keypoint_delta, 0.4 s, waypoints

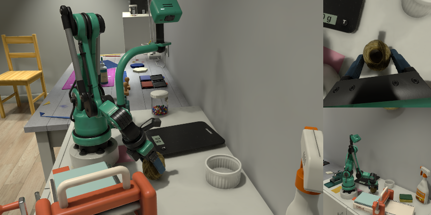R -37 421 651, 35 88 32, 67 0 -74, 59. Camera 469, -1 37 93, 100 3 0

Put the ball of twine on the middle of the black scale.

R501484500502500498497500505
